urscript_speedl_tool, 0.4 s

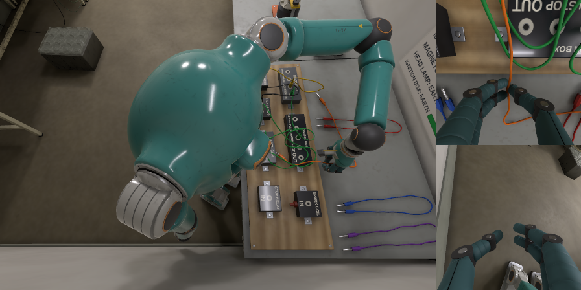R -336 1220 61, -54 74 40, 8 -43 90, 17, tips 0 -18 145, 12 16 146, -12 16 146. L 363 748 215, 1 100 0, 4 0 100, 0, tips 0 8 147, 12 -8 148, -12 -9 148. Base. Camera 1580, -5 93 36, 100 5 0

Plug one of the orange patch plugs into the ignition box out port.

speedl(in_tool([0.000, 0.000, 0.000, 0.00, 0.00, 0.00]), a=5) # right
rq_move(221) # right
set_thumb([0.000, 0.000, 0.000]) # right
set_index([0.000, 0.000, 0.000]) # right
set_middle([0.000, 0.000, 0.000]) # right
speedl(in_tool([0.000, 0.000, 0.000, 0.00, 0.00, 0.00]), a=5) # left
rq_move(255) # left
set_thumb([0.000, -0.022, -0.011]) # left
set_index([0.000, 0.013, -0.009]) # left
set_middle([0.000, 0.013, -0.007]) # left
set_base([0.000, 0.000, 0.000])
